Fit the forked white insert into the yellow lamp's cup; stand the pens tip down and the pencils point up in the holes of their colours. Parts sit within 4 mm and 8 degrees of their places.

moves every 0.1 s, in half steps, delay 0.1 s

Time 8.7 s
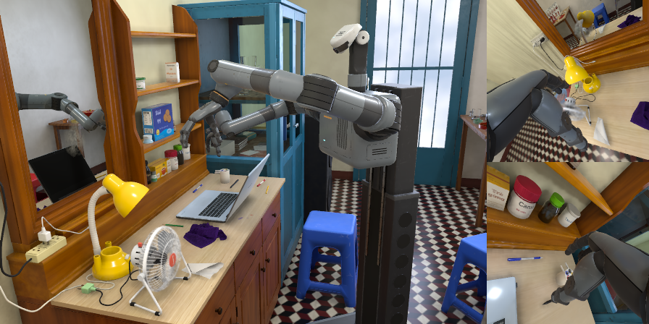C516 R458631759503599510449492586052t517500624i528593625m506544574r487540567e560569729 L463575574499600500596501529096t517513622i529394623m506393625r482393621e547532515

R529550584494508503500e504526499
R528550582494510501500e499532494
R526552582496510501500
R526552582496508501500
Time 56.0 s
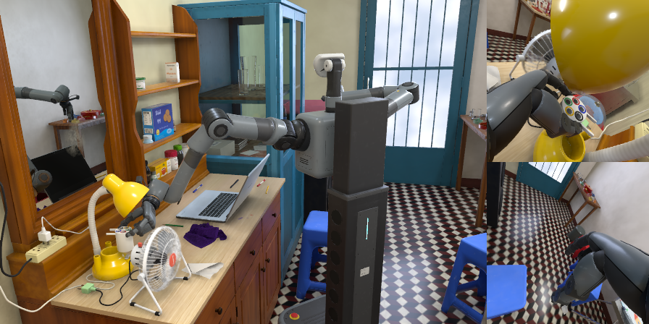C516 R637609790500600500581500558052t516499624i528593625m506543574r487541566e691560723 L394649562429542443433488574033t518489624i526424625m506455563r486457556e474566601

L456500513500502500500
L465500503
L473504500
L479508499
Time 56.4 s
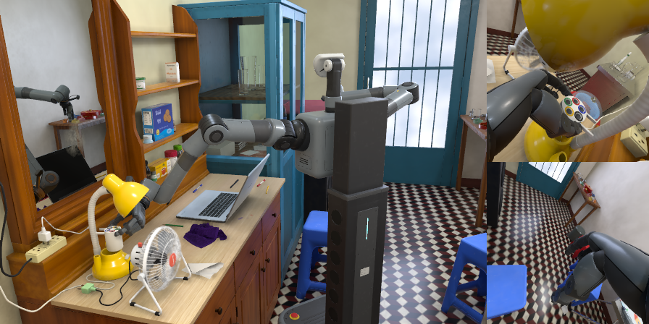C516 R637609790500600500581500558052t516499624i528593625m506543574r487541566e691560723 L385649564429542443434488574033t517489624i526424625m506455563r486457556e470572605

L488514498
L494516498
L500518500
L502520501
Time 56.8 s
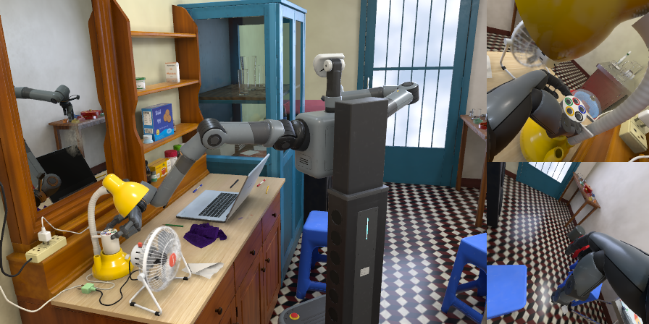C516 R637609790500600500581500558052t516499624i528593625m506543574r487541566e691560723 L382652564429542443434488574033t518490624i526424625m506455563r486457556e468576608

L501520503
hold
Lt499482498i499515497
hold
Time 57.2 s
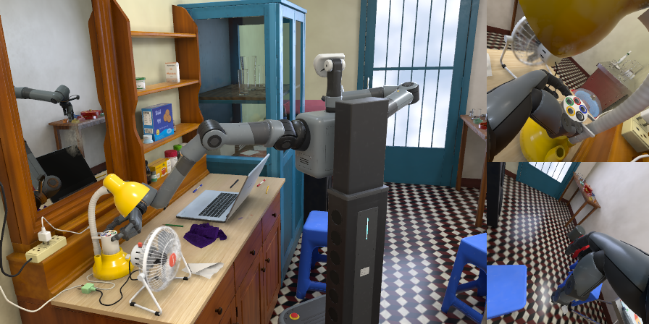C516 R637609790500600500581500558052t516499624i528593625m506543574r487541566e691560723 L382654564429542444434488574034t518490624i526425625m506455563r486457556e468578609

hold
hold
L504496499
L503494497
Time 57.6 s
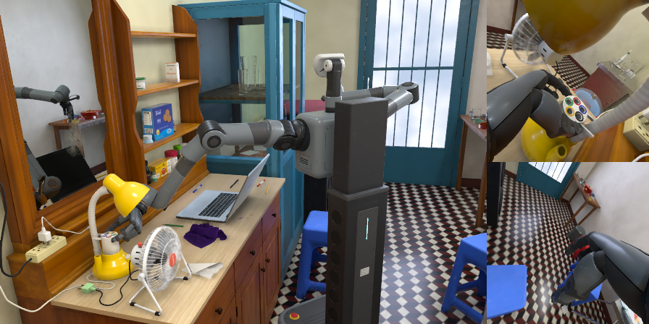C516 R637609790500600500581500558052t516499624i528593625m506543574r487541566e691560723 L382654564429542444434488574034t517490624i526425625m506455563r486457556e468578609

hold
L503496499
hold
hold
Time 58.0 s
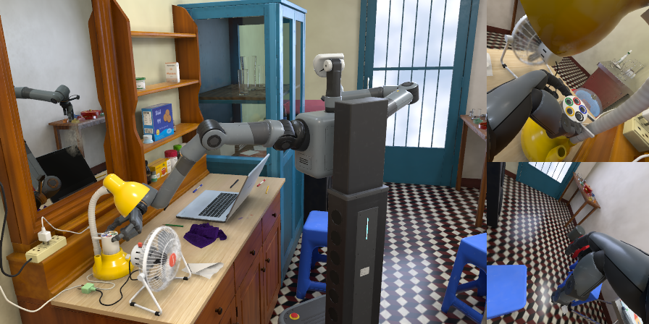C516 R637609790500600500581500558052t516499624i528593625m506543574r487541566e691560723 L383654564429542444434488574034t517490624i526425625m506455563r486457556e468577608

L501506498
L501514498501500498500
L500518500
L500516500501500498500
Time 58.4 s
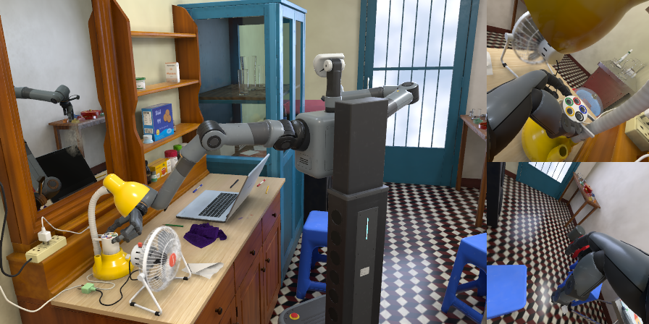C516 R637609790500600500581500558052t516499624i528593625m506543574r487541566e691560723 L383656564429543444434488574034t518490624i526425625m506455563r486457556e468578609

L502512501
hold
hold
L501498498
L501500498501500498500
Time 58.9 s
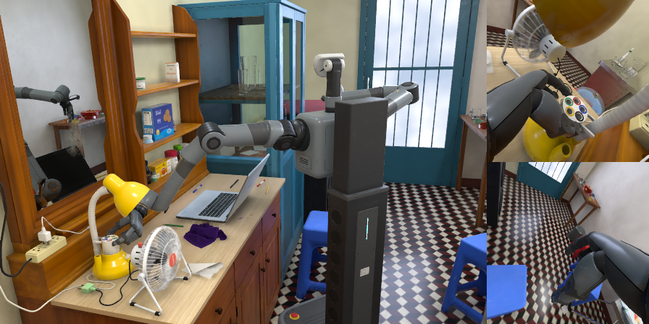C516 R637609790500600500581500558052t516499624i528593625m506543574r487541566e691560723 L383658564429543444434488574034t517490624i526425625m506455563r486457556e467580609

L501506498504500495500
L501514498508500490500
L501520498509500486500
L500520500509500484500
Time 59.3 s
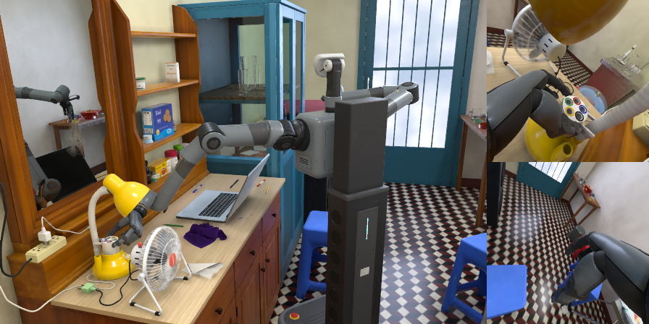C516 R637609790500600500581500558052t516499624i528593625m506543574r487541566e691560723 L382660564431549446433488574034t518490624i526425625m506455563r486457556e467581610

L500520500511500485500
L501518498511500487500
L503510499
hold
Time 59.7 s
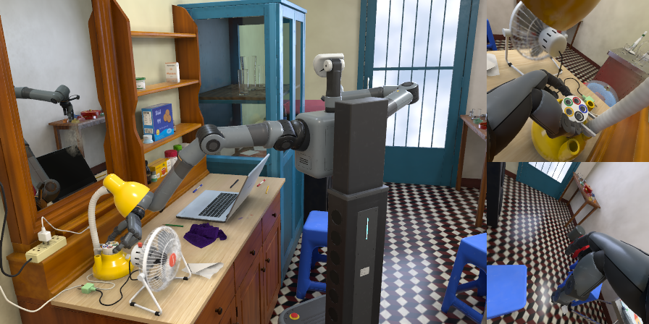C516 R637609790500600500581500558052t516499624i528593625m506543574r487541566e691560723 L382664564437559450432489573034t518490624i526425625m506455563r486457556e467582611

L502500501
Lt500482498
hold
L500500500500496500500
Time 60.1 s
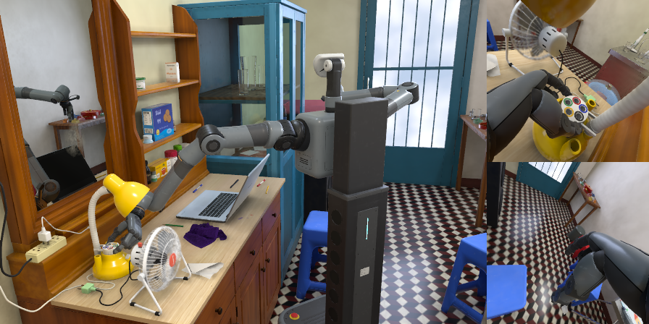C516 R637609790500600500581500558052t516499624i528593625m506543574r487541566e691560723 L383665564437560450432489573034t517490624i526425625m506455563r486457556e467582611

L500500500501492498500e496508518
Le494506517
hold
hold
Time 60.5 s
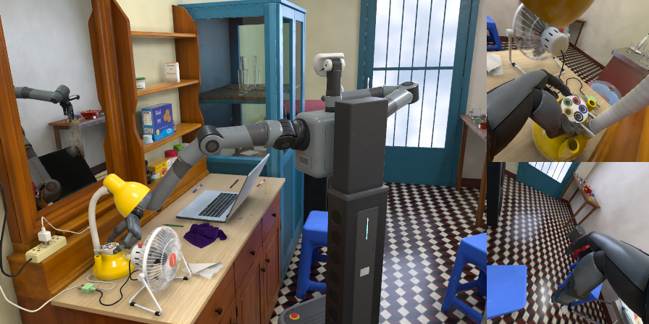C516 R637609790500600500581500558052t516499624i528593625m506543574r487541566e691559723 L382665564439560448430489570034t516490624i526425625m506455563r486457556e466584613

hold
hold
Lt501490500i499508499
Lt500499500i500501500
Lt500501500i500499500
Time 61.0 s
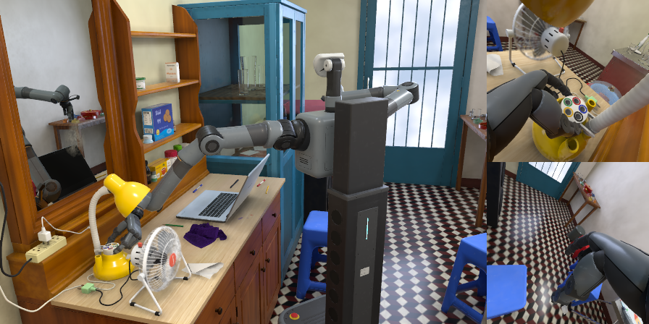C516 R637609790500600500581500558052t516499624i528593625m506543574r487541566e691559723 L383665564439560448430489570034t516490624i526425625m506455563r486457556e466584613

Lt500501500i500499500
Lt500502500i500498500
Lt500502500i500497500
Lt501506500i501489500m500501504r500501503
Lt501504500i501491500m500500506r500501505
